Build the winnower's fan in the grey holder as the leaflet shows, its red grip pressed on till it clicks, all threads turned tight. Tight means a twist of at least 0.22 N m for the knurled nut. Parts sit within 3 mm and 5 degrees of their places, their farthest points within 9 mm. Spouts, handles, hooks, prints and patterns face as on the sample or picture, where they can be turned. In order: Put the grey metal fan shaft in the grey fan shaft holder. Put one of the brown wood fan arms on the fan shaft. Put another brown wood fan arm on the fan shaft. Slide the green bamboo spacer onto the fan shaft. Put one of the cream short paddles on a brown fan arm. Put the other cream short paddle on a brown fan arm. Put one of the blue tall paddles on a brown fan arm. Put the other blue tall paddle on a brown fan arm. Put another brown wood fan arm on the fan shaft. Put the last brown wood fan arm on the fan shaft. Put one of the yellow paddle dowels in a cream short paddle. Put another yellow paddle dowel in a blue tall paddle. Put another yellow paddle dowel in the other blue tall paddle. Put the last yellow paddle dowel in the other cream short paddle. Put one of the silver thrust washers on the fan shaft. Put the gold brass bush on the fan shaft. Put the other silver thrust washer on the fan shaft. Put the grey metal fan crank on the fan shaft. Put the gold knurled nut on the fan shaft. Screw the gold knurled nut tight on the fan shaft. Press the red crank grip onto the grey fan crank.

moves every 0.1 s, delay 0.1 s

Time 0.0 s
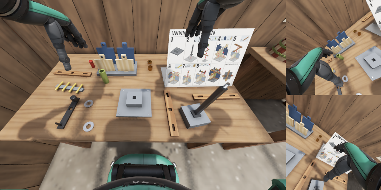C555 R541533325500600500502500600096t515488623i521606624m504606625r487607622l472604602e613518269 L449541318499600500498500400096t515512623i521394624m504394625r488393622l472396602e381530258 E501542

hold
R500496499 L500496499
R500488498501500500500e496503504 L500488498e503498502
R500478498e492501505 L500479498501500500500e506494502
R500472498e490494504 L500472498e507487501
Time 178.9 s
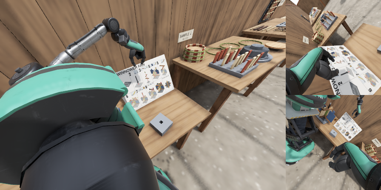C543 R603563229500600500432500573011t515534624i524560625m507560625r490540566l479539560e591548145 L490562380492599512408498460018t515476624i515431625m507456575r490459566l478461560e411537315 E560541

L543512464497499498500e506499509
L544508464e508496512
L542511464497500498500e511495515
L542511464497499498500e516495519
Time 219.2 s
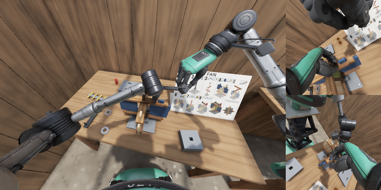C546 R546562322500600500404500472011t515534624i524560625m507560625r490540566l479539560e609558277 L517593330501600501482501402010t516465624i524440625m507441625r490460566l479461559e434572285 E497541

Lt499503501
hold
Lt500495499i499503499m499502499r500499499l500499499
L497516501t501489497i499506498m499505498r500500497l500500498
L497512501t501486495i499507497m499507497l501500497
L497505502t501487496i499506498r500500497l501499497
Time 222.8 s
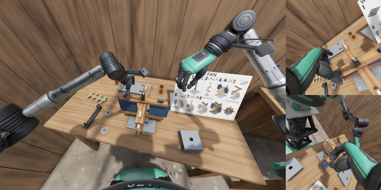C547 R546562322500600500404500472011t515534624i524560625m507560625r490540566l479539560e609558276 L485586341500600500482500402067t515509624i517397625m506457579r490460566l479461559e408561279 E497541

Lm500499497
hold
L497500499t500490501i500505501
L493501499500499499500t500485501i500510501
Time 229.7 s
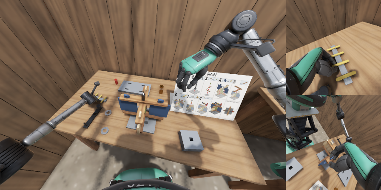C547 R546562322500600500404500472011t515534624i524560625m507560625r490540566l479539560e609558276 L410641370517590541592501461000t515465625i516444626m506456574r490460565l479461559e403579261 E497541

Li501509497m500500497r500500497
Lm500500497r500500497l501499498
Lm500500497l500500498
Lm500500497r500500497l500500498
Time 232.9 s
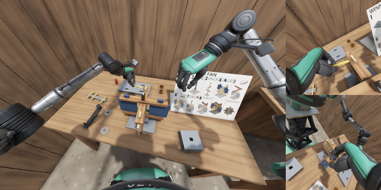C547 R546562322500600500404500472011t515534624i524560625m507560625r490540566l479539560e609558276 L487592360522598496477501403000t515464624i516444625m507455563r489457555l478458551e411562281 E497541

L501501499500500499500
hold
hold
L500499500
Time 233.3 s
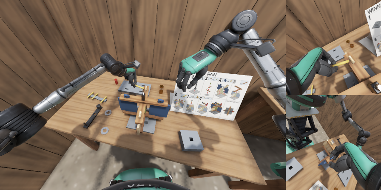C547 R546562322500600500404500472011t515534624i524560625m507560625r490540566l479539560e609558276 L489592359522597496477501403000t515464624i516444625m507455563r489457555l478458551e411563281 E497541

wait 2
L499500499500498500500
L498501498500497500500
L498502497500496500500
L498504497500496500500
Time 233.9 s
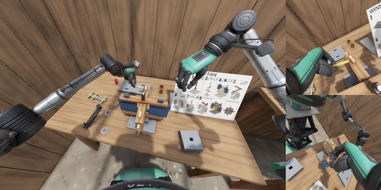C547 R546562322500600500404500472011t515534624i524560625m507560625r490540566l479539560e609558276 L488592359522597497480501402000t515464624i516444625m507455563r489457555l478458551e411563281 E497541

L499505498500497500500
L500505499
L500503500
hold
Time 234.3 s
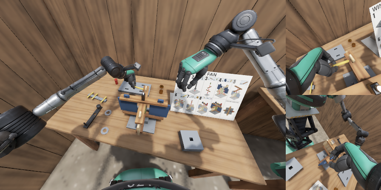C547 R546562322500600500404500472011t515534624i524560625m507560625r490540566l479539560e609558276 L488594358523597498483501401000t515464624i516444625m507455563r489457555l478458551e411564280 E497541

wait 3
L501500499500499500500
L502500499500497500500
L504501499500497500500
L505501499500497500500
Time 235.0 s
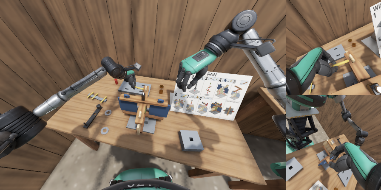C547 R546562322500600500404500472011t515534624i524560625m507560625r490540566l479539560e609558276 L488595358523597498485501401000t515464624i516444625m507455563r489457555l478458551e411564280 E497541

L505501499
L505501498
L505502499
L505502499
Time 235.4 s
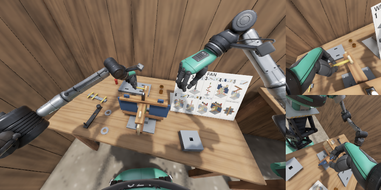C547 R546562322500600500404500472011t515534624i524560625m507560625r490540566l479539560e609558276 L490595358523597499488501401000t515464624i516444625m507455563r489457555l478458551e412565280 E497541

L504501499
L503501499
hold
L501500500
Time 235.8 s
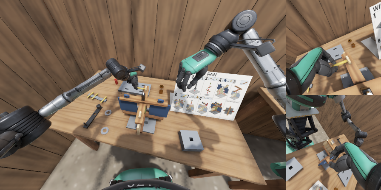C547 R546562322500600500404500472011t515534624i524560625m507560625r490540566l479539560e609558276 L492596358523597499488501401000t515464624i516444625m507455563r489457555l478458551e414566281 E497541

L501500500
hold
hold
hold
L504500499
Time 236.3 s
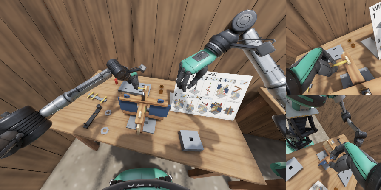C547 R546562322500600500404500472011t515534624i524560625m507560625r490540566l479539560e609558276 L492596358523597499488501401000t515464624i516444625m507455563r489457555l478458551e414566281 E497541

L508501498500501501500e503497504
L513501497
L515500497500500500500
L514500497
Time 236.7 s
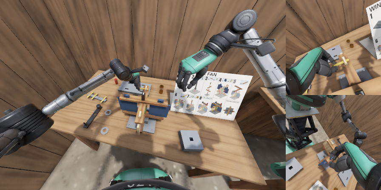C547 R546562322500600500404500472011t515534624i524560625m507560625r490540566l479539560e609558276 L496596357522598498487501401000t515464624i516444625m507455563r489457555l478458551e415565282 E497541

L511500498
L506500499
L503500499
hold
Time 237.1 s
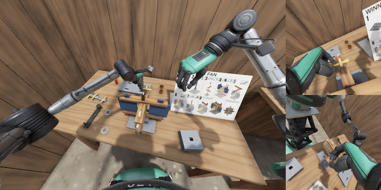C547 R546562322500600500404500472011t515534624i524560625m507560625r490540566l479539560e609558276 L500596356522597498487501401000t515464624i516444625m507455563r489457555l478458551e418565283 E497541

hold
hold
Lt500495499i501504499
Lt500501500i500501500
Li500499500
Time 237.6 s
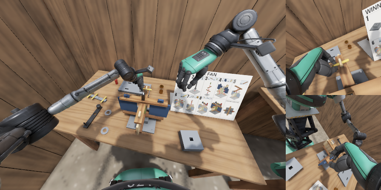C547 R546562322500600500404500472011t515534624i524560625m507560625r490540566l479539560e609558276 L500596356522597498487501401000t515465624i516444626m507455563r489457555l478458551e418565283 E497541

L500499500t500502500i500499500
L499494500t500502500i500498500
L497489500t500503500i499497500
L495486501t500506500i499492500m500502503r500502504l501501503
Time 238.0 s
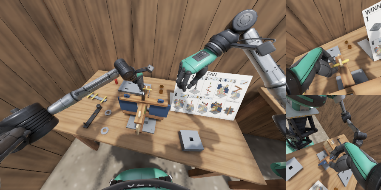C547 R546562322500600500404500472011t515534624i524560625m507560625r490540566l479539560e609558276 L500595356522597498487501401004t515467624i516442626m507455563r489457555l478458551e418565283 E497541

L491487503500498500500m500502505l500501503
L483493506500495501500m500501508r500502507l501502506
L473501508500492501500i500498500r500500504l500501503
L461509511500488501500m500500504r500500504l500500503
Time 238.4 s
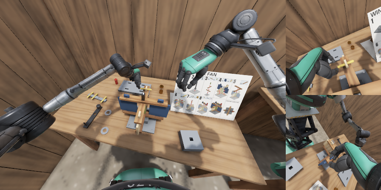C547 R546562322500600500404500472011t515534624i524560625m507560625r490540566l479539560e609558276 L494591358522598499492501400012t515472624i515434626m507457570r490459562l478460556e416563283 E497541

L453514513500485502500m500500502l500500502
L449517514500482502500m500500502r500500502e483500489
L449518513499480503500r500500502l501500501
L450519512499480503500m499499502l501500501
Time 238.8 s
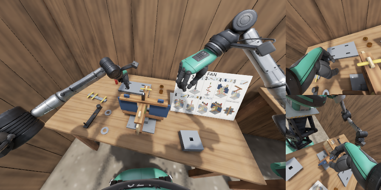C547 R546562322500600500404500472011t515534624i524560625m507560625r490540566l479539560e609558276 L475597363519598504514501401012t515473624i515434626m507457573r490459564l478460558e410564279 E497541

L452519511499480503500r500501501
L453519509499480502500
L454519508499480502500l500501501
L454520506499480503500e495501495
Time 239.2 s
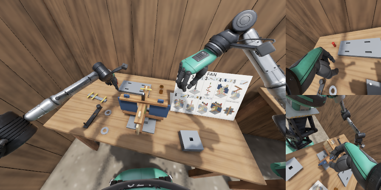C547 R546562322500600500404500472011t515534624i524560625m507560625r490540566l479539560e609558276 L455605368515599507541500409013t515473624i515434626m506456574r490460566l479460559e406565275 E497541

L455519506499480503500e496500497
L455520504499480502500e497501497
L454521503498480502500
L452521503498479502500
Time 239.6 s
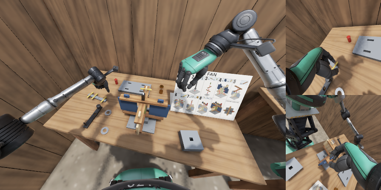C547 R546562322500600500404500472011t515534624i524560625m507560625r490540566l479539560e609558276 L436613370510599508565500424013t515473624i515434626m506456574r490460566l478461560e404566274 E497541

L451522504498480502500
L449522506498480502500
L449521508498481502500
L455517509499484501500
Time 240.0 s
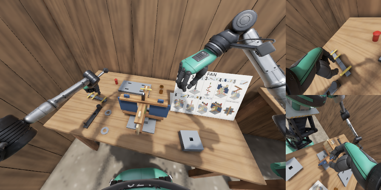C547 R546562322500600500404500472011t515534624i524560625m507560625r490540566l479539560e609558276 L415622372505600507584500446013t515473624i515434626m506456574r490460566l478461560e405567274 E497541

L462514509499488501500
L474509506499492501500
L485505503500495501500
L493501502
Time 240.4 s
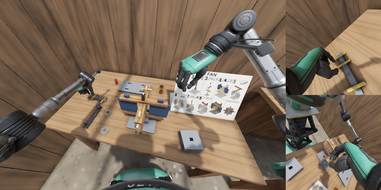C547 R546562322500600500404500472011t515534624i524560625m507560625r490540566l479539560e609558276 L401628375503600506591500460013t515473624i515434626m506456574r490460566l478461560e410567278 E497541

L497501501
hold
L500500500
hold
hold
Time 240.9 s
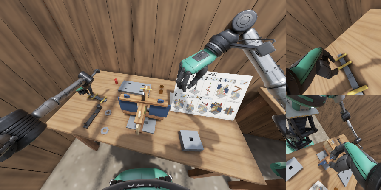C547 R546562322500600500404500472011t515534624i524560625m507560625r490540566l479539560e609558276 L400628375502600507592500461013t515473624i515434626m506456574r490460566l478461560e411567278 E497541

L500502500
L500507500
L500514500500499500500
L500520500
L500522500
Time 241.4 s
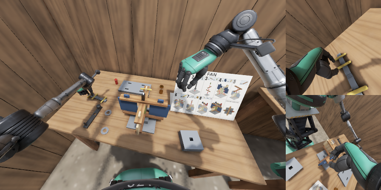C547 R546562322500600500404500472011t515534624i524560625m507560625r490540566l479539560e609558276 L400631375502600507592500461013t515473624i515434626m506456574r490460566l478461560e412567279 E497541

L500521500
L500516500
L501510500
L500504500
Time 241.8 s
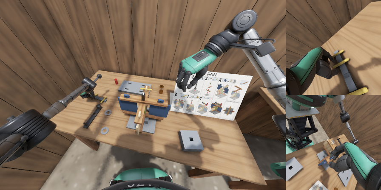C547 R546562322500600500404500472011t515534624i524560625m507560625r490540566l479539560e609558276 L400639375502600507592500461013t515473624i515434626m506456574r490460566l478461560e416569280 E497541

L500501500
hold
hold
Lt500495500i500506500
hold
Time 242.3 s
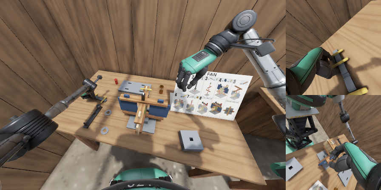C547 R546562322500600500404500472011t515534624i524560625m507560625r490540566l479539560e609558276 L400641375502600507592500461013t515473624i515434626m506456574r490460566l478461560e417569280 E497541

Lt500495500i500507500
Lt500495500i500507500
Lt500496500i501507500
Lt500495500i501507499
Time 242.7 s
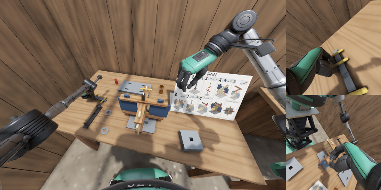C547 R546562322500600500404500472011t515534624i524560625m507560625r490540566l479539560e609558276 L400641375502600507592500461002t515466625i516443626m506456574r490460566l478461560e417569280 E497541

Lt500498499i501505498
Lt501493498i501508497m500500498r500500498l501499498
Lt501490496i501510496m501500497r500500497
Li501509497l501499497
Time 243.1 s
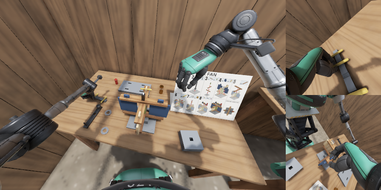C547 R546562322500600500404500472011t515534624i524560625m507560625r490540566l479539560e609558276 L400641375502600507592500461000t515466625i516445626m506456573r490460565l479461559e417569280 E497541

Lt501490497m500500497r500500497
Lm500500497r500500497l501500498
Lm500500497r500500497l500500498
hold
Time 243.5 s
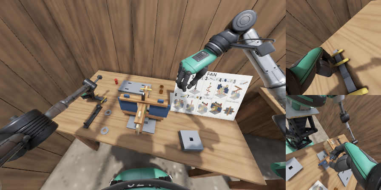C547 R546562322500600500404500472011t515534624i524560625m507560625r490540566l479539560e609558276 L400641375502600507592500461000t515465624i516445626m506456569r490460561l479460555e417569280 E497541

Li502510497m500500497r500499497l500500498
L500497499
L500492499m500500497r500499497l500499498e494496500
L502485499500502500500e488495498
L504478499500505501500m500500497r500499498l500499498
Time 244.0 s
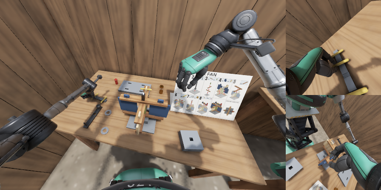C547 R546562322500600500404500472011t515534624i524560625m507560625r490540566l479539560e609558276 L400640375502600507592500461000t515465624i517445626m506456566r490459558l478460553e416569280 E497541

L512472497499510501500
L520467495499514500500
L527466494499517500500t502491498m500499499r500498499l500499499
L531467494498519501500
